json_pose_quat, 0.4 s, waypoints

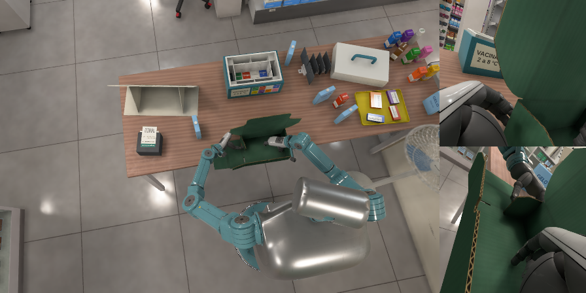R 461 -39 796, 1 1 -100, 56 83 2, 49, tips 15 1 124, 15 85 125, 6 44 72. L 523 119 818, -15 -88 -45, -98 19 -5, 51, tips 15 -13 124, 21 -79 125, 4 -79 125. Base. Camera 71 331 2278, 29 -6 -96, -19 -98 0
{"right": {"position": [0.461, -0.039, 0.796], "rotation": [0.004, 0.292, 0.956, 0.007], "gripper": 0.049, "thumb": [0.015, 0.001, 0.124], "index": [0.015, 0.085, 0.125], "middle": [0.006, 0.044, 0.072]}, "left": {"position": [0.523, 0.119, 0.818], "rotation": [0.393, 0.533, -0.663, 0.351], "gripper": 0.051, "thumb": [0.015, -0.013, 0.124], "index": [0.021, -0.079, 0.125], "middle": [0.004, -0.079, 0.125]}, "base": [0.000, 0.000, 0.000]}

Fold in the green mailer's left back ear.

{"right": {"position": [0.459, -0.043, 0.777], "rotation": [-0.001, 0.292, 0.956, -0.001], "gripper": 0.045, "thumb": [0.015, 0.005, 0.125], "index": [0.015, 0.088, 0.126]}, "left": {"position": [0.526, 0.115, 0.817], "rotation": [0.393, 0.536, -0.657, 0.355], "gripper": 0.038, "thumb": [0.015, -0.022, 0.124], "index": [0.021, -0.071, 0.125], "middle": [0.004, -0.071, 0.125]}}
